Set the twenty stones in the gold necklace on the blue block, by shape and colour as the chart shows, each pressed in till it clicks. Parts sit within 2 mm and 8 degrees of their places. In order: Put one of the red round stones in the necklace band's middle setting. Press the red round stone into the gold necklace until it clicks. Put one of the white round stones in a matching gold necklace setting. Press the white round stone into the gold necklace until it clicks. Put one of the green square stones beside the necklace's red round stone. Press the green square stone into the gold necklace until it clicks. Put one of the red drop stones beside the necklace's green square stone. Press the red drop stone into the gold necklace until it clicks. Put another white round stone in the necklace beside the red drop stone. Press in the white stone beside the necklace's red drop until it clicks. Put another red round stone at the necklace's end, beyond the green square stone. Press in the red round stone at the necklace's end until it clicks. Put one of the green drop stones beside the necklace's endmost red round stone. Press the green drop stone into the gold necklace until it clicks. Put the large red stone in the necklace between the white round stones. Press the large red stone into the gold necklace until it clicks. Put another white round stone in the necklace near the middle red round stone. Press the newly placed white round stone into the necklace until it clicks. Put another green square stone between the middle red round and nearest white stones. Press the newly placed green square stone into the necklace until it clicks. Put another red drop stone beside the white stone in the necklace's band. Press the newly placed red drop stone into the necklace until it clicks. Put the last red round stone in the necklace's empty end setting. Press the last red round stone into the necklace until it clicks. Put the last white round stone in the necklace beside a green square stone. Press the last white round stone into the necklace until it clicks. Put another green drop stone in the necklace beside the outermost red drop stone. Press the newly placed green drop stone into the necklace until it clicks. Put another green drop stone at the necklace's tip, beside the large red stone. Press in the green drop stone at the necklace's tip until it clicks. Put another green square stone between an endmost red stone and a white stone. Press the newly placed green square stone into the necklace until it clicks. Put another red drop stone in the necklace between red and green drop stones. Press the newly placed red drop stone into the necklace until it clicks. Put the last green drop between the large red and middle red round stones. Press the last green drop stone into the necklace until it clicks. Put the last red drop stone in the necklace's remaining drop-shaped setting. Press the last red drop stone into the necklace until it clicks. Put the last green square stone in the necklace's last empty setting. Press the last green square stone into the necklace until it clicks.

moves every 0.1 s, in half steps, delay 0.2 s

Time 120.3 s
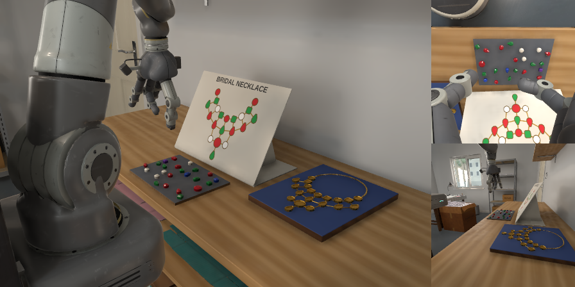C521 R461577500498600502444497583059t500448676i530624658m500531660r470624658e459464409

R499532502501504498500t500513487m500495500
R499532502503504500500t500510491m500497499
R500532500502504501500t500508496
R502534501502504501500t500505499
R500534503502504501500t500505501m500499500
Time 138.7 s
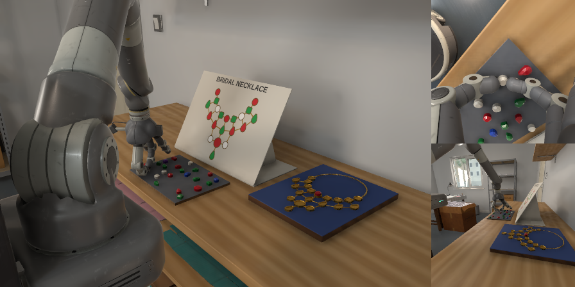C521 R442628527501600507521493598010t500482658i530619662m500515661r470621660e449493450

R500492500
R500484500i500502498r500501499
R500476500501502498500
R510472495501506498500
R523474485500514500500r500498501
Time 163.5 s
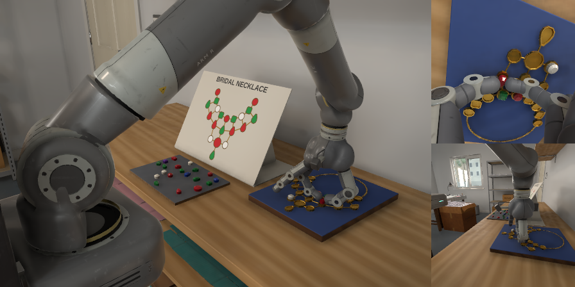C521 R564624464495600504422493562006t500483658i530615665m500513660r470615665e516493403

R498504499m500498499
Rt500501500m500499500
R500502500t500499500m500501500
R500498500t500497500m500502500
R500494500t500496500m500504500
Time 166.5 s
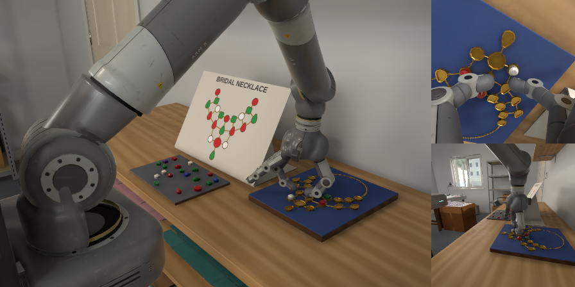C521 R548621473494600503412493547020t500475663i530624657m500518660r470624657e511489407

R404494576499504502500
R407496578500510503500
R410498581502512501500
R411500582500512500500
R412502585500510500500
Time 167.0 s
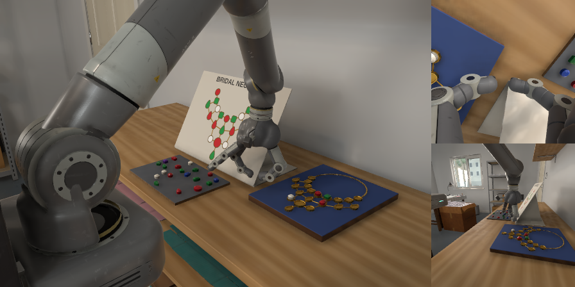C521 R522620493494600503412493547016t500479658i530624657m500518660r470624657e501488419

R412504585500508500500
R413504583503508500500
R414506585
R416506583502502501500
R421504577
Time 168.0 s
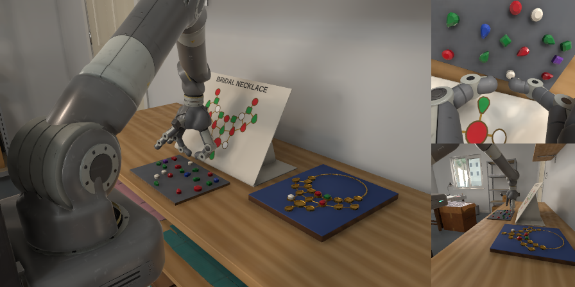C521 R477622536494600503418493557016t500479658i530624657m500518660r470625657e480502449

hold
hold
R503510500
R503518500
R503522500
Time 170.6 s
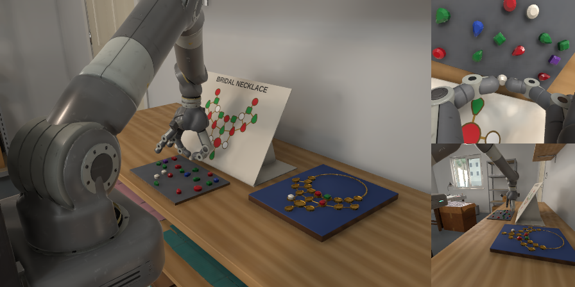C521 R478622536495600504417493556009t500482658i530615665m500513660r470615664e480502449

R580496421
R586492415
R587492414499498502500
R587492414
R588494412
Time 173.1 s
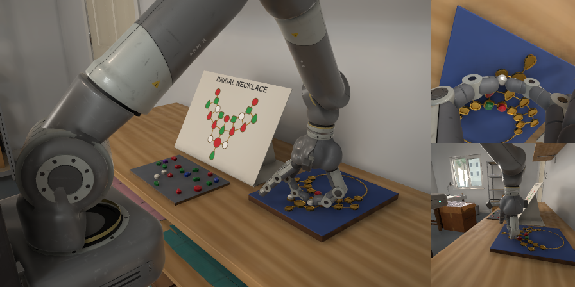C521 R555622459494600503415493552009t500482658i530614665m500513660r470614665e512488400

R500508500
hold
hold
hold
R500502500m500499500
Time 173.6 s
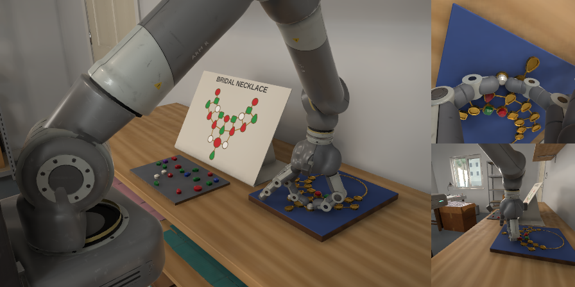C521 R555625460494600503415493552008t500482658i530614665m500513660r470614665e513489400

Rt500500499m500499500
Rt500498500m500502500
R500498500t500497500m500503500
R499492502
R496486502t500499500i500503497m500503500r500503498
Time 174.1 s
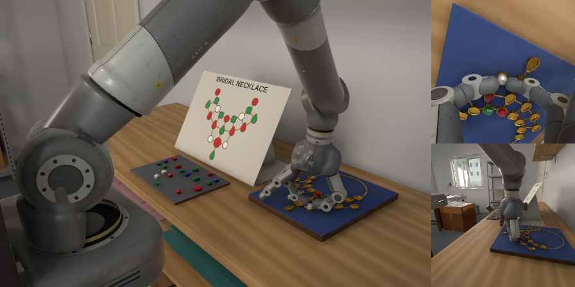C521 R555625460494600503415493552009t500481657i530614665m500513660r470614665e513489400

R486488507i500507495r500507495
R480492512i500508493m500502500r500508494
R481498510i500507494r500507494
R486502507i500504496
R495512503i500503498
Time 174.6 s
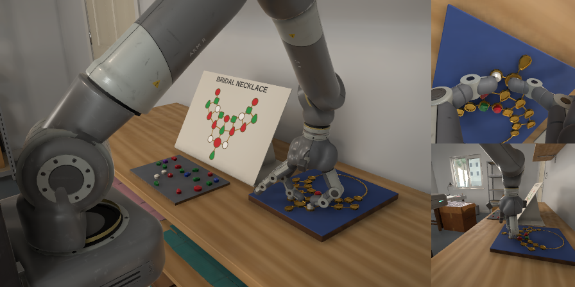C521 R552622461494600503415493552015t500479658i530620661m500517660r470620661e511487401

R500518500r500502499
R501520498
R500524500t500499503
Rt500497504
Rt500496506
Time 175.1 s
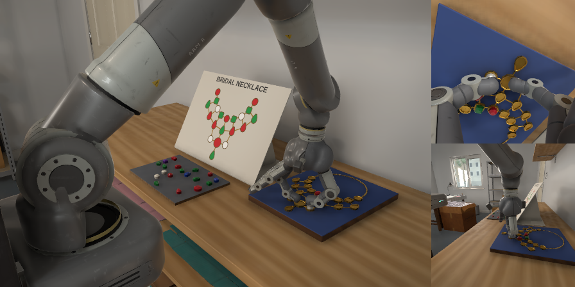C521 R551624462495600503415494552013t500482655i530625657m500518660r470625657e511488402

Rt500495507
Rt500494508
hold
R497512503t500493509
R497506503t500492510
R497500503t500492509
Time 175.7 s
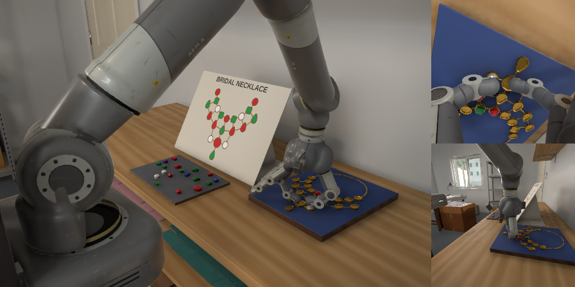C521 R551624461496600503415495552012t500483654i530624657m500518660r470625657e511488402

R497494503t500492508
R490492512
R476490525t500494504
R454494542502502501500t500497501
R438496557t500502497
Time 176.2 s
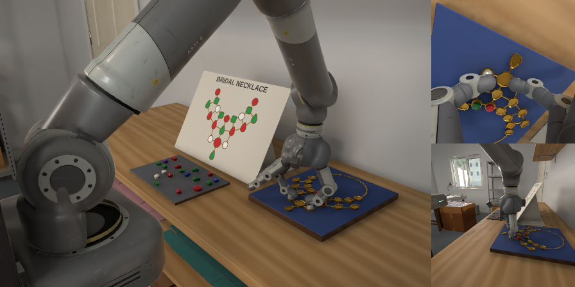C521 R549622464495600503415494552019t500476663i530624657m500518660r470625657e510486402

R426494568t500505495
R418492577500502500500t500505495
R414494579
R415496578500502500500t500502498
R415500578
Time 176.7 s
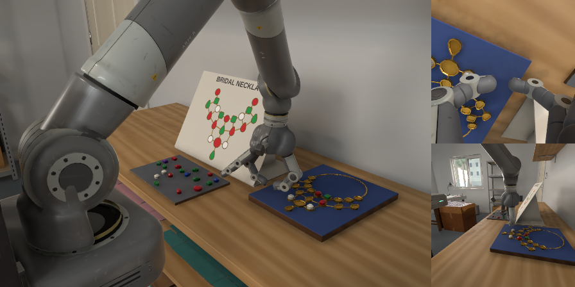C521 R530620481495600503416494554017t500478659i530624657m500518660r470625657e504485411

R415502578502502501500e465508554
R414506579
R415508578500502500500
R422506570
R432502561
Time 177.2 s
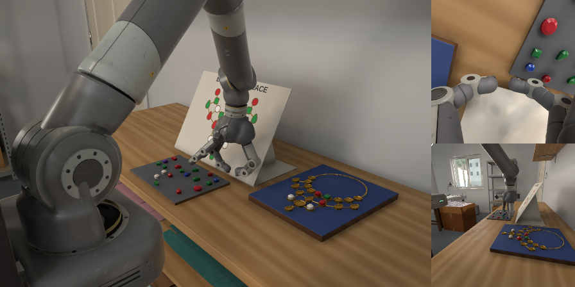C521 R506621503494600503417493555015t500480658i530624657m500518660r470625657e494487426

R451506545
R468510531503502500500
R484508515
hold
hold
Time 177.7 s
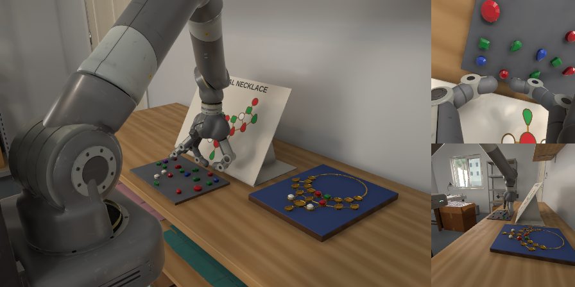C521 R492623516495600504418494556015t500480658i530624657m500518660r470625657e487492436

hold
R502510501
R502518501
R502522501
R500520500
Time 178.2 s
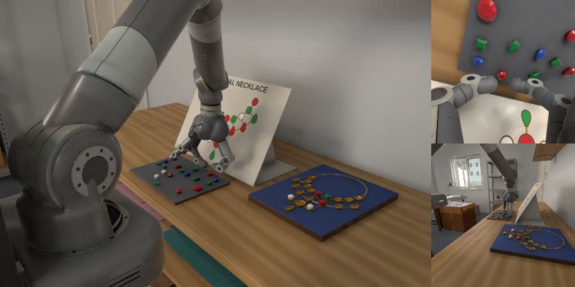C521 R492624516495600504418493556015t500480658i530624657m500518660r470625657e487492437

R500514497
R501508498
R500504500
hold
hold
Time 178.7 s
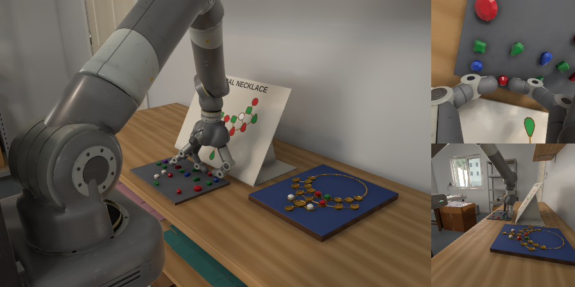C521 R492628516495600504418493556015t500480658i530624657m500518660r470625657e488495439

hold
Rt500504500m500495500
hold
Rt500505500m500495500
Rt500501500m500498500
Rt500500499i500499501m500497498r500498502
Ri500497502r500495504
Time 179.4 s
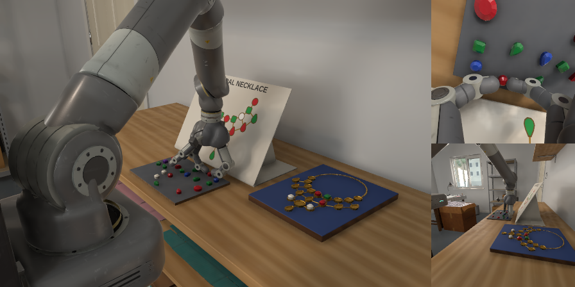C521 R492628516495600504418493556009t500483659i530624657m500515661r470625657e488495439

R500498500t500501498i500496503m500496498
R500494500499498502500t500502499i500496503r500496503
R500484500i500494505m500498499r500495504
R501476498500500500500r500495504
R508472494500502500500i500495504
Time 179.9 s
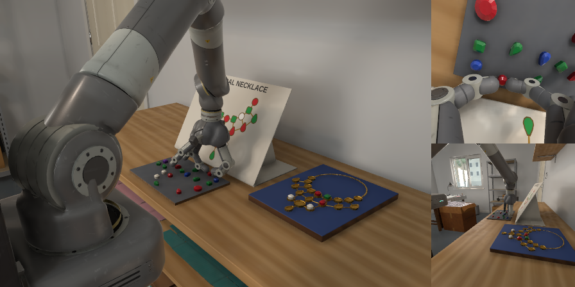C521 R492627516494600504417493556009t500482658i530620661m500514660r470619661e488495439

R520476483500504500500
R540482468500506500500
R560492454500508500500
R579496444
R592496439499498502500
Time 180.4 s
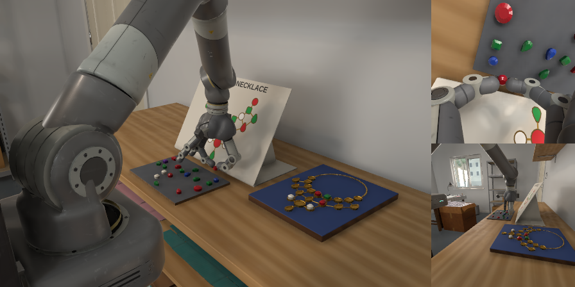C521 R498621511495600504419493559008t500482658i530615665m500514660r470615665e489490434

R597494436499488502500
R599492437500478500500
R599492440500470500500
R600492441500462500500
R605496442500462500500
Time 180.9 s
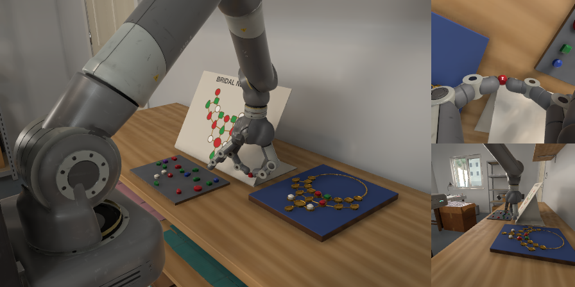C521 R524619495494600504413493549008t500482658i530614665m500514660r470615665e500488421

R605498445498470499500
R607500449498488499500
R607502455500508500500
R610502460500526500500
R614506466498540499500
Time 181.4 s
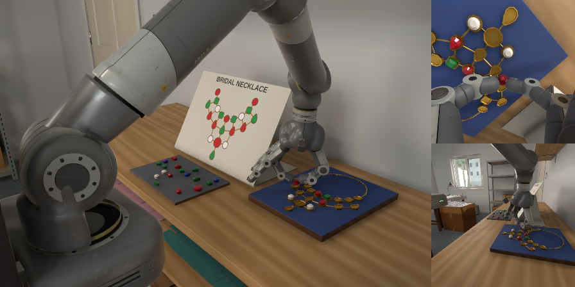C521 R553619479493600502404493528008t500482658i530614665m500514660r470615665e512493410

R608508472498548499500
R599508477500550500500
R581506482501544498500
R557504488500532497500
R534502495500518497500
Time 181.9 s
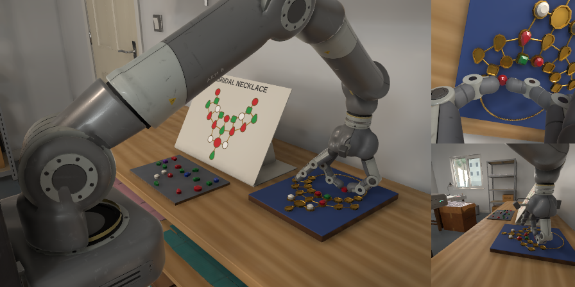C521 R582620471493600504423492563008t500482658i530614665m500514660r470615665e522504408

R514500499
R503498500501502498500
hold
hold
R500508500
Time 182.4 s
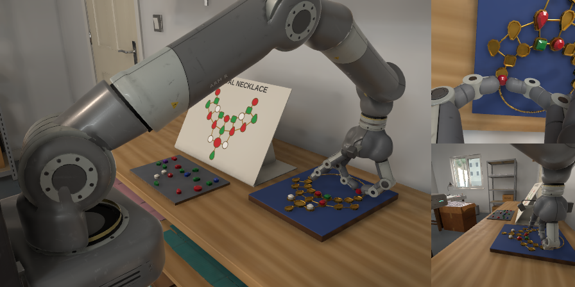C521 R588621470495600505431493572008t500482658i530614665m500514660r470615665e524508409

R500514500
R500516500
R500512500
R498510499
R500508500
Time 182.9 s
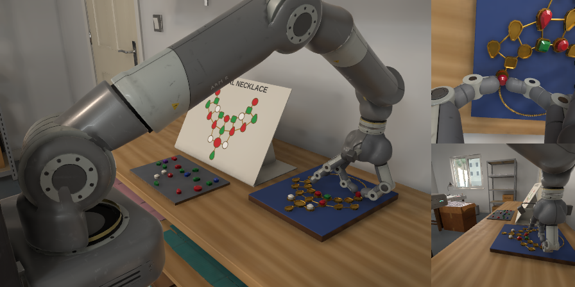C521 R588623470495600505431493572008t500482658i530614665m500514660r470615665e525509409

R500504500
hold
hold
R500502500m500498499
Rt500501500m500499500
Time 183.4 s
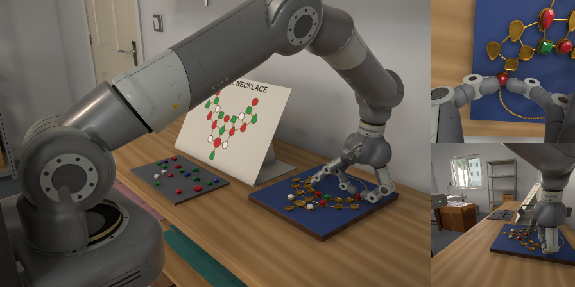C521 R588625470495600505431493572009t500482658i530614665m500514660r470615665e525510409

Rt500499500m500501500
R500498500t500497500m500502500
R499492502m500503500
R497488503i500502498m500503500r500502498
R488488511i500506495r500506495
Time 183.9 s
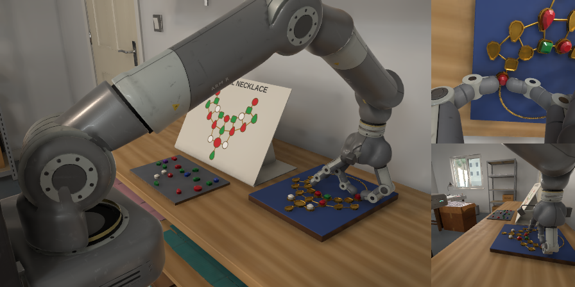C521 R588624470495600505431493572011t500481658i530614665m500515660r470615665e525510409

R483492517i500508494r500508494
R484496518i500508494r500507494
R490502512r500504496
R496512505i500502498
R500520500r500505496
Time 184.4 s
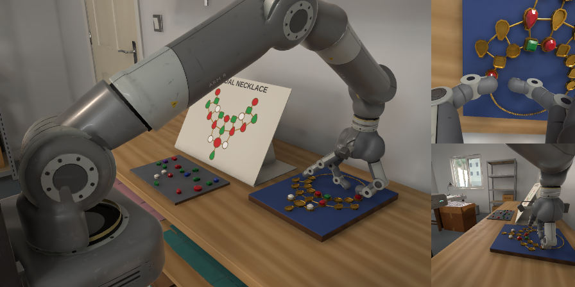C521 R585622473495600505431493572015t500480658i530623658m500518660r470623659e524508411

R500522497r500505496
R498524499i500503497
R497522500t500498504r500503497
Rt500497505
Rt500496506
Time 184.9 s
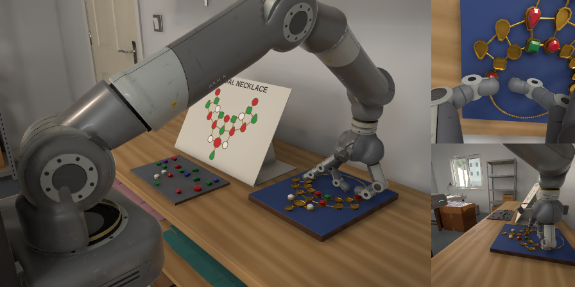C521 R585624473496600505431494572012t500482654i530622660m500518660r470623658e524509411

R496520502t500495507
R496518502t500494508
R496514502t500493508
R496508502t500493508
R497502500t500493508
R497496500500498503500t500493507
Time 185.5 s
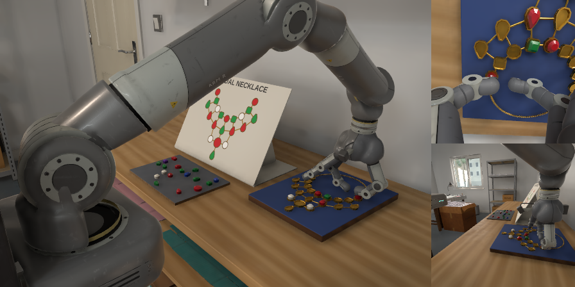C521 R585624473496600505431494572012t500482656i530622659m500518660r470624657e524508411

R484492500500490503500
R467490501500478500500
R441488505500464500500t500497501
R420486511500454500500t500502497
R403484518500450500500t500504495
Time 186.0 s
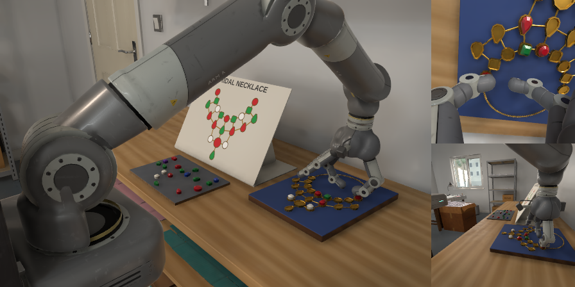C521 R581621474495600504425493566019t500476663i530622659m500518660r470624657e522505410

R392484521499454502500t500504495
R389486529499466502500t500503497
R391488536500480503500
R393492543500496503500
R396498548499510502500
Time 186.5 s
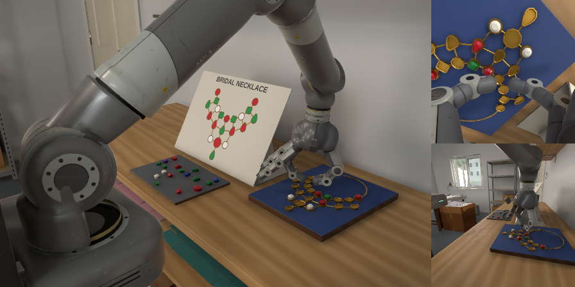C521 R555618479494600502405494531016t500479659i530622659m500518660r470624657e513493410

R397502556500522500500
R400504562500532500500
R406508564499540502500
R406510567502544501500
R406512570502544501500
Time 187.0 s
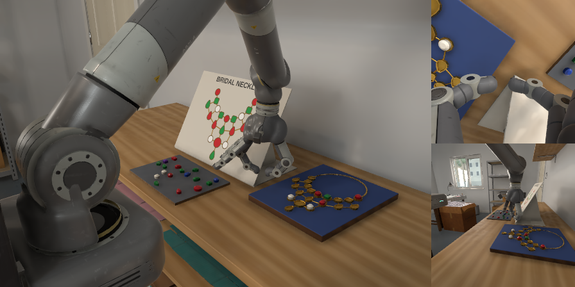C521 R526617493494600503410494542015t500479658i530622659m500518660r470624657e501487419

R406512570500540500500
R408512568500534500500
R406510567502530501500
R412506559502522501500
R423502550501512498500
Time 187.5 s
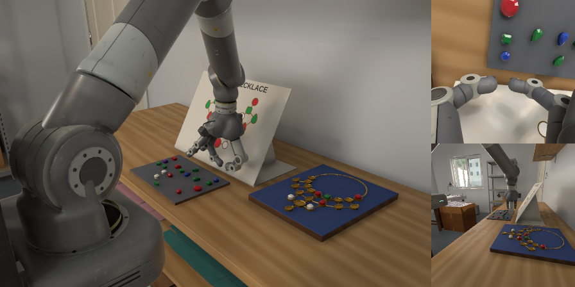C521 R500620512495600504433494574015t500479658i530622659m500518660r470624657e488489433

R442506537501506498500
R459510523
R482508511502502501500
R495502503
hold
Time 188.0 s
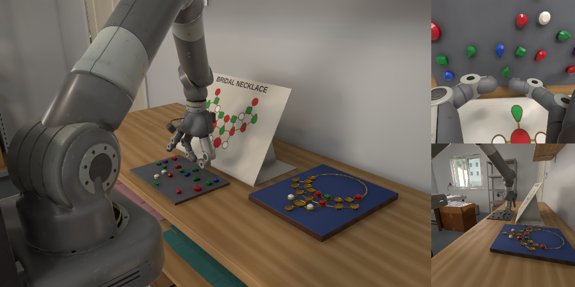C521 R481622524496600505442494581015t500479658i530622659m500518660r470624657e478493443

hold
R502508501500498500500
R502518501500496500500
R502522501500496500500
R501520498
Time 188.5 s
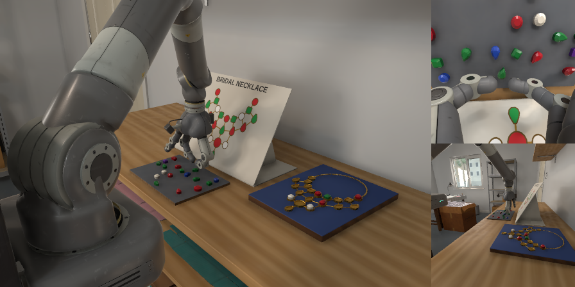C521 R481623525496600506442493581015t500479658i530622659m500518660r470624657e478494443

R501514498
R500508500
R500504500
hold
hold
